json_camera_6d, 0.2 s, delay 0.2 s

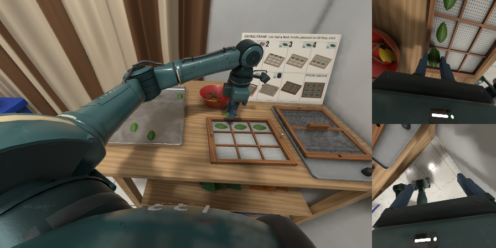R 511 160 235, 0 72 69, 85 37 -38, 110. L 168 -43 530, -1 72 69, -7 69 -72, 30. Base. Head 32 44. Camera 408, 0 -72 -70
{"right": {"position": [0.511, 0.160, 0.235], "rotation": [0.530, -0.589, 0.609, 0.848, 0.368, -0.382], "gripper": 0.110}, "left": {"position": [0.168, -0.043, 0.530], "rotation": [0.998, 0.050, -0.042, -0.065, 0.692, -0.719], "gripper": 0.030}, "base": [0.000, 0.000, 0.000], "head": [0.558, 0.769]}

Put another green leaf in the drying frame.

{"right": {"position": [0.511, 0.160, 0.235], "rotation": [0.530, -0.590, 0.609, 0.848, 0.368, -0.381], "gripper": 0.110}, "left": {"position": [0.253, -0.007, 0.495], "rotation": [0.995, 0.072, -0.066, -0.098, 0.690, -0.717], "gripper": 0.027}, "base": [0.000, 0.000, 0.000], "head": [0.555, 0.769]}
